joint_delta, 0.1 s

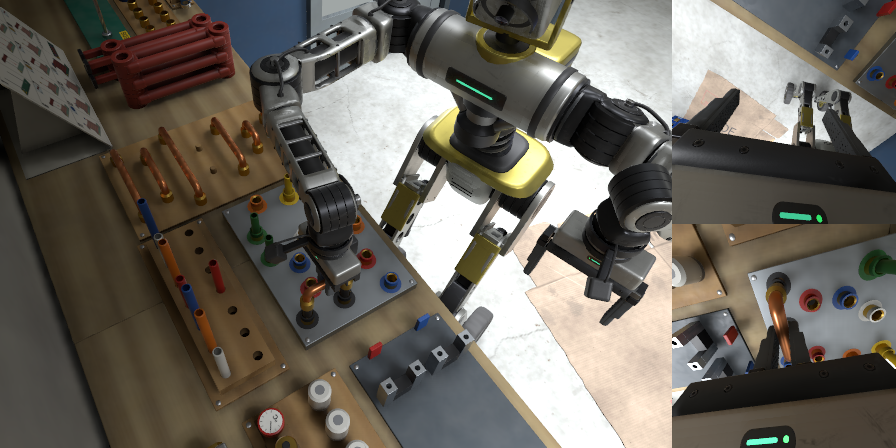R joints 90 9 -87 74 -90 93 81, 489 1 914, 0 0 -100, -28 -96 0, 14. L joints 110 75 -81 122 -69 111 -129, 320 310 1043, 0 0 -100, 0 -100 0, 110. Torso joints 352. Base. Camera 827 283 1682, -46 -37 -81, -66 75 4

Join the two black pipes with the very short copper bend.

R500501499502499499501519 L501500500500501501500500 B500500500
